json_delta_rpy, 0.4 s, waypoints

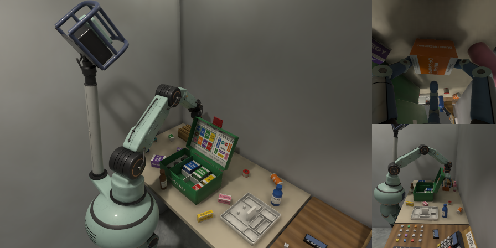R 539 92 58, -8 -41 -91, 77 -61 21, 72, tips 0 -52 147, 39 27 146, -28 16 145. Base. Camera -372 -780 962, 57 64 -51, 75 -67 -1

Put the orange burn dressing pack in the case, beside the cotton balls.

{"arm": {"position": {"x": -0.8, "y": 3.1, "z": 11.0}, "grip": 0.44, "thumb": {"thumb_x": 0.0, "thumb_y": 2.6, "thumb_z": 0.2}, "index": {"index_x": -1.2, "index_y": -7.6, "index_z": 0.2}, "middle": {"middle_x": -7.3, "middle_y": 4.5, "middle_z": 2.2}}}
